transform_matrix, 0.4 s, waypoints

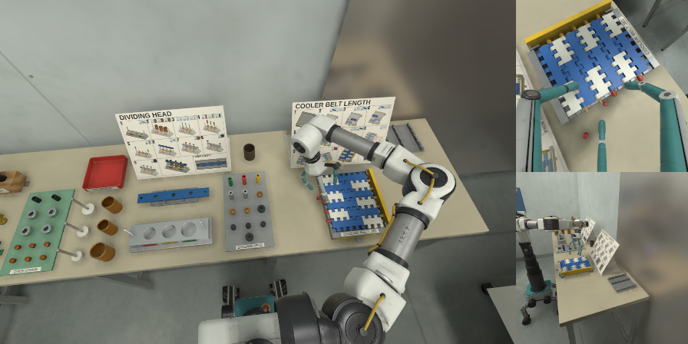R 478 -325 76, -22 -37 -90, -51 83 -21, 100, tips 0 -56 199, 49 28 200, -49 28 200. Base. Head -6 60. Camera 68 -15 996, 49 -5 -87, -10 -99 0
matrix: -0.828 -0.515 -0.224 0.478 -0.416 0.830 -0.371 -0.325 0.377 -0.213 -0.901 0.076; gripper: 0.100; thumb: 0.000 -0.056 0.199; index: 0.049 0.028 0.200; middle: -0.049 0.028 0.200
base: 0.000 0.000 0.000
head: -0.100 1.050

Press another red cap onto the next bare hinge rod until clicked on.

matrix: -0.905 -0.246 -0.346 0.467 -0.135 0.939 -0.315 -0.330 0.403 -0.239 -0.884 0.071; thumb: 0.000 -0.056 0.200; index: 0.049 0.029 0.200
